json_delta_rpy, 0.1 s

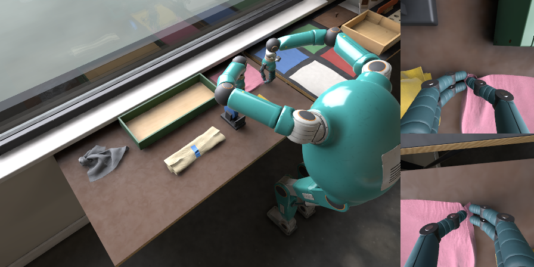R 562 -117 15, -1 0 -100, -100 0 1, 4, tips 0 -10 143, 12 11 145, -12 11 145. L 558 112 15, -2 -1 -100, 100 -1 -2, 0, tips 0 7 142, 12 -9 145, -12 -9 145. Base. Camera -208 902 1119, 49 -34 -80, -59 -80 -2

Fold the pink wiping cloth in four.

{"right": {"position": {"x": 0.4, "y": 0.4, "z": 0.7}, "grip": 0.05, "thumb": {"thumb_x": 0.0, "thumb_y": 1.5, "thumb_z": -0.9}, "middle": {"middle_x": 0.0, "middle_y": -1.4, "middle_z": 0.2}}, "left": {"position": {"x": 0.2, "y": 0.2, "z": 0.5}, "grip": 0.03, "thumb": {"thumb_x": 0.0, "thumb_y": -1.6, "thumb_z": 0.2}, "middle": {"middle_x": 0.0, "middle_y": 1.3, "middle_z": 0.1}}}
